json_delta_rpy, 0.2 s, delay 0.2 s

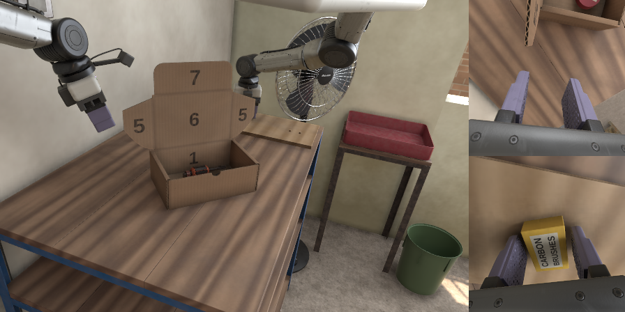R 510 -380 869, 0 0 -100, -66 -75 0, 55. L 364 202 1025, -9 -33 -94, -96 28 0, 43. Base. Camera -322 477 1329, 63 -62 -47, -67 -74 8

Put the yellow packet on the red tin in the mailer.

{"right": {"grip": 0.53}}
